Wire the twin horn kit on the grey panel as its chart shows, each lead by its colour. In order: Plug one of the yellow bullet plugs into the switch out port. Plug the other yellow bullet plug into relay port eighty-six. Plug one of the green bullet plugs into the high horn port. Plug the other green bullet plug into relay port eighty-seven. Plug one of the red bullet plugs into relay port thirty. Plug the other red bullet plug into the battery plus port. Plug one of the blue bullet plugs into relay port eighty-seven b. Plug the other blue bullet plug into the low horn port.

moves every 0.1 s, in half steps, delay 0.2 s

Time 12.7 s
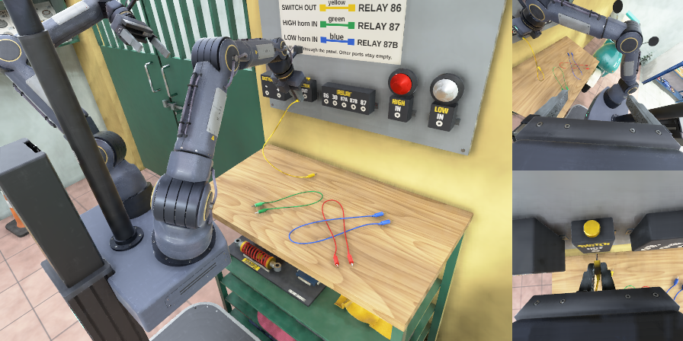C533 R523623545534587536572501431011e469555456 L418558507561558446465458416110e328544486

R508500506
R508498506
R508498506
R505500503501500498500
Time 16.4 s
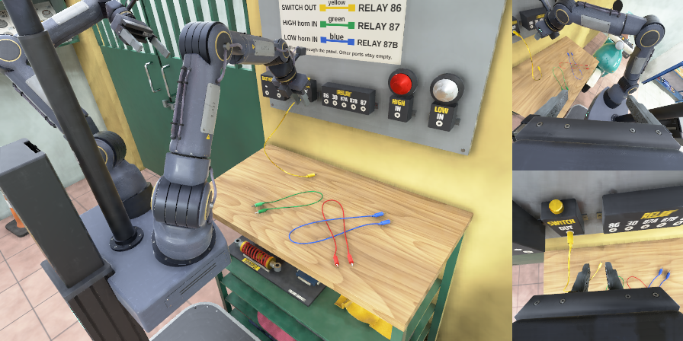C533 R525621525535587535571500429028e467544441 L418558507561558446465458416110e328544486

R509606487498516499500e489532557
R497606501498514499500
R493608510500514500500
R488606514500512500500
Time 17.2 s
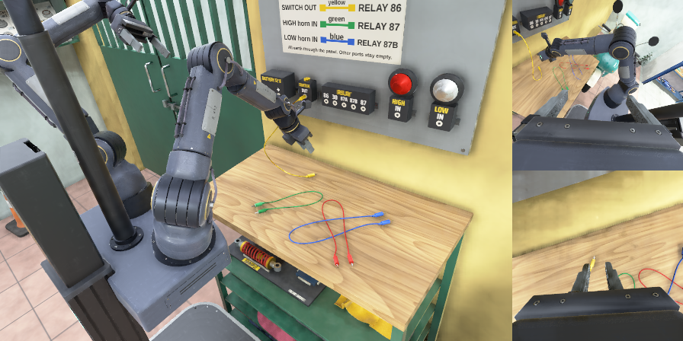C533 R526665523542587526553500415028e464559462 L418558507561558446465459416110e328543486

R498566513
R502552510
R503534504502502501500
hold
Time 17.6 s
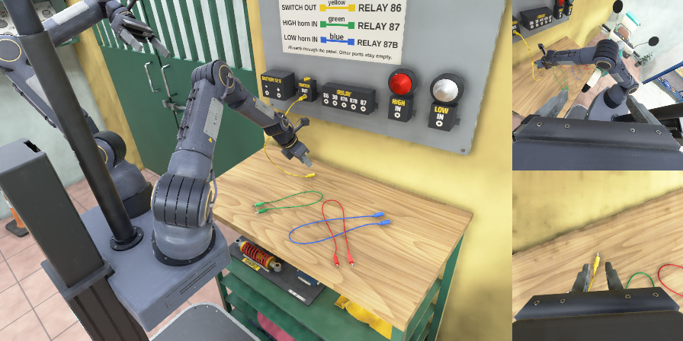C533 R525681527544587523548499412028e462574473 L418558507561558446465459416110e328544486

R501502498
hold
hold
R503522504500506500512
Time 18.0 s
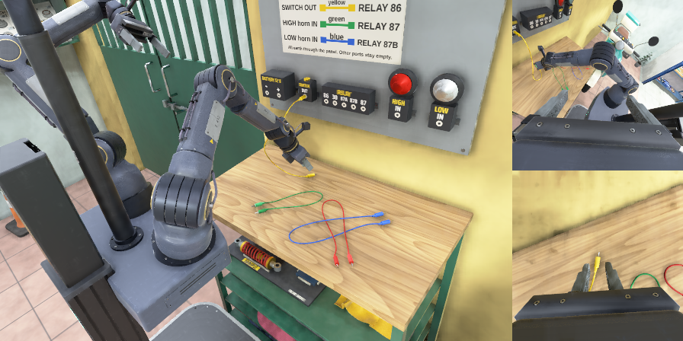C533 R526684528544587524547500412028e462577475 L418558507561558446465458416110e328543486

R507544508500512500500
R510552507500512500500
R511542505501508498500
R508530502
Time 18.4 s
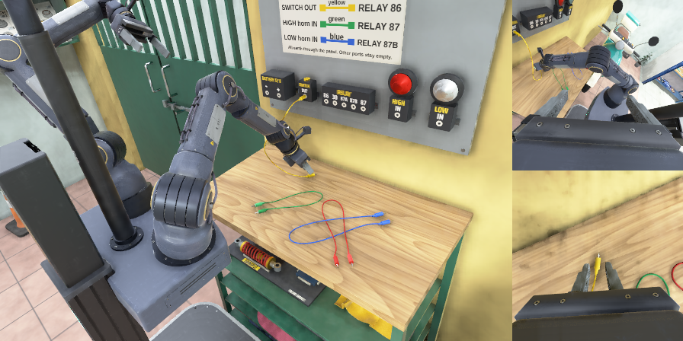C533 R527691529545587521543500410028e462582477 L418558507561558446465458416110e328543486

R504520500
R503510499500500500500
R500504500
hold
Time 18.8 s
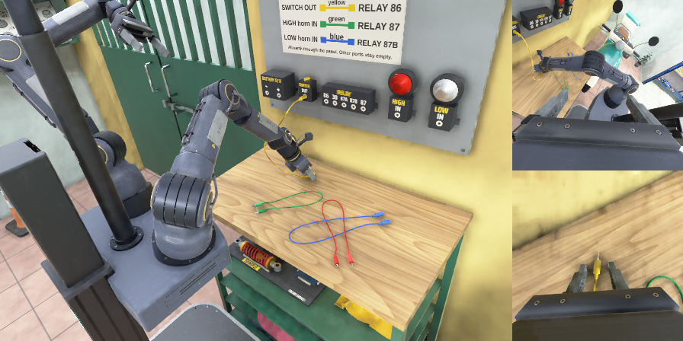C533 R528696529546587520540500408040e462589480 L418558507561558446465458416110e328543486

hold
R500502500500500500460
hold
hold
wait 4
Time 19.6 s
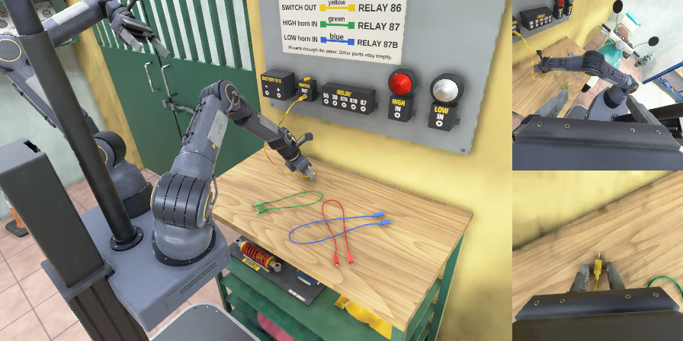C533 R528696530546587520540500409025e463589480 L418558507561558446465458416110e328543486

hold
hold
hold
hold
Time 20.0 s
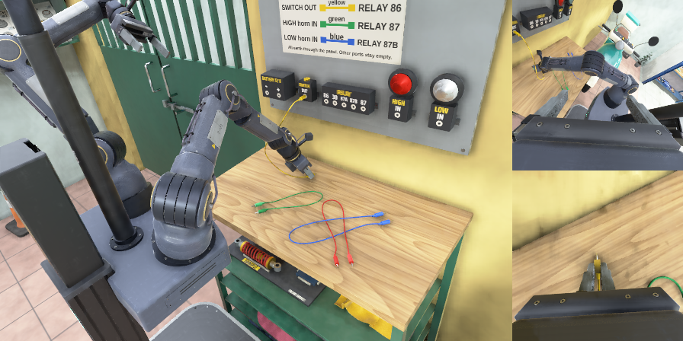C533 R528696530546587520540500408011e462590480 L418558507561558446465458416110e328543486

hold
hold
R497482496
R496460496
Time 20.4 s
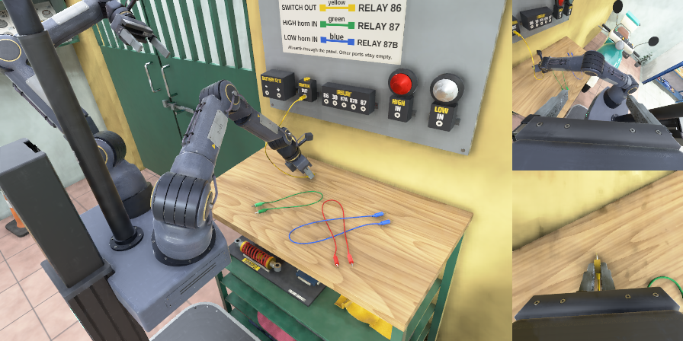C533 R528696530546587520540500408011e462590480 L418558507561558446465458416110e328543486

R492432494500498500500
R491418487500494500500
R491406482500488500500
R493400479500486500500
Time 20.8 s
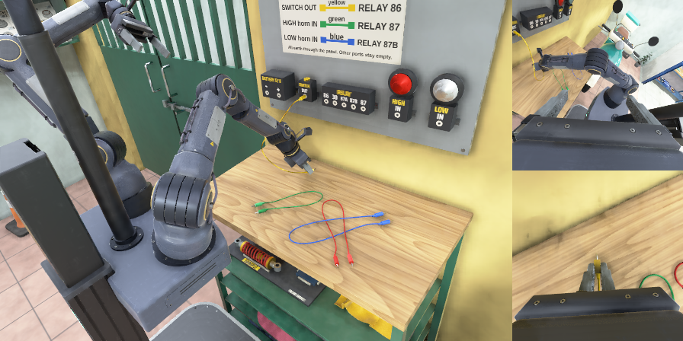C533 R527688529546587520541500409011e461583477 L418558507561558446465458416110e328543486

R495398475500486500500
R494398472500484500500
R496400471500484500500
R498398472500484500500
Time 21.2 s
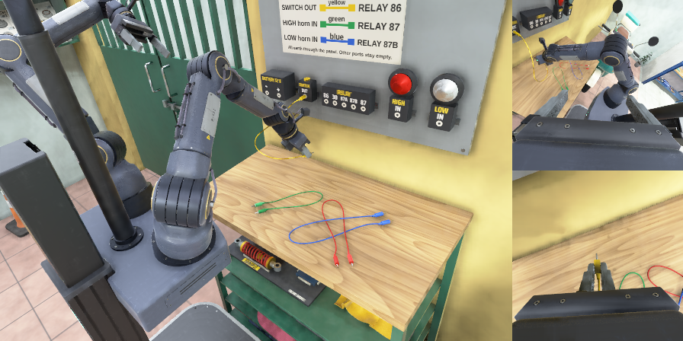C533 R526667525544586525550500413011e461564467 L418558507561557446465458416110e328543486

R502398474500484500500
R509396478500482500500
R519402489500482500500
R530406502501480498500
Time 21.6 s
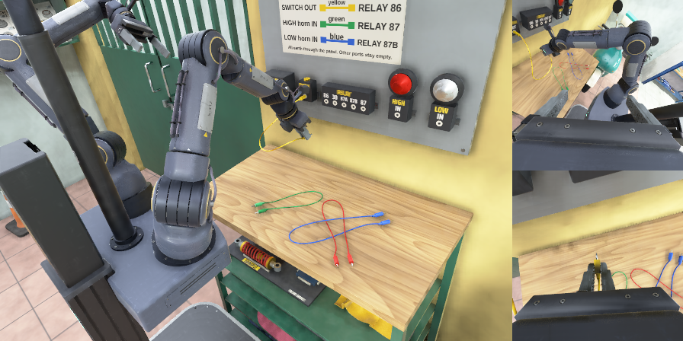C533 R525645519541586530560500420011e463549450 L418558507561557446465458416110e328543486

R538432519500484500500
R542456532500488500500
R538482535500492500500
R530494529
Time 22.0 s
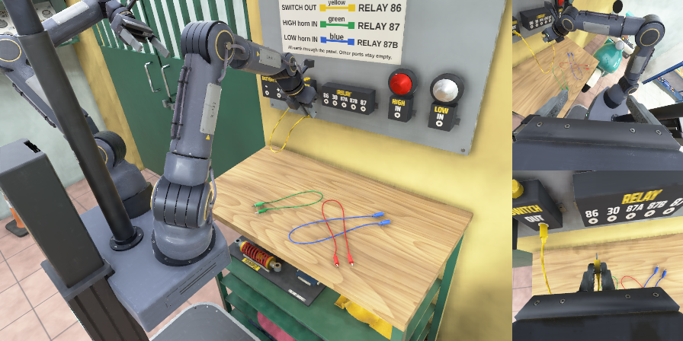C533 R531626519536586536570500429011e470544439 L418558507561558446465459416110e328543486

R516500517
hold
hold
hold
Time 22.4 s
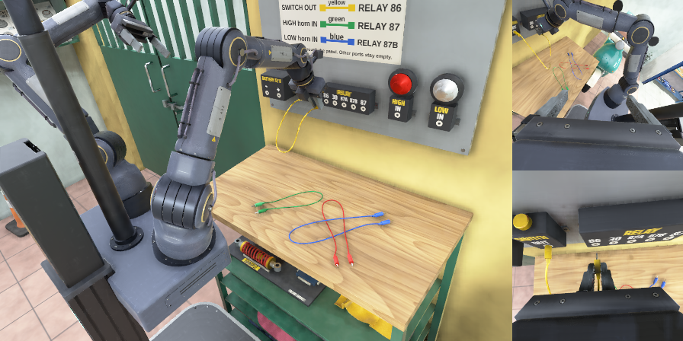C533 R537623526535586537573500431011e475548443 L418558507561558446465458416110e328543486

R505498503
R512496508
R511498510
R509498509
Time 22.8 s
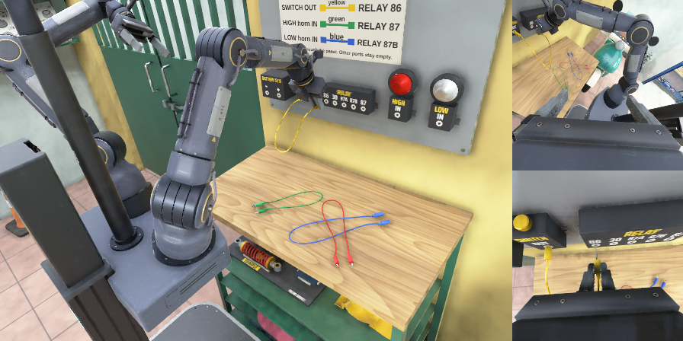C533 R538623526535586537573500431011e475548443 L418558507561558446465458416110e328543486

R507500508
R507500508
R509500509503500499500
R508500506
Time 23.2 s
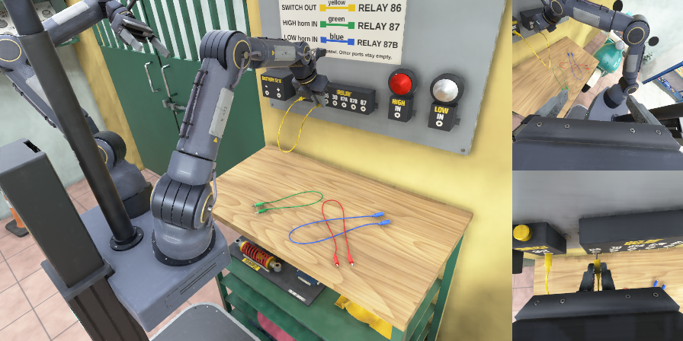C533 R540623528535586537573500431011e476550445 L418558507561558446465458416110e328543486

R507500504
hold
hold
hold
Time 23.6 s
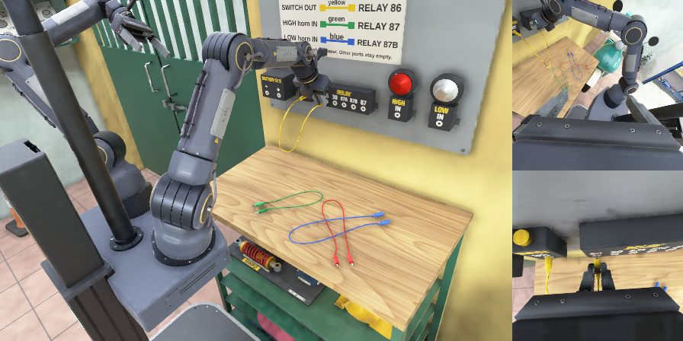C533 R541623530535586537573500431011e477551446 L418558507561558446465459416110e328543486

R506500505
R511500510
R516500513
R517498515
R514498512
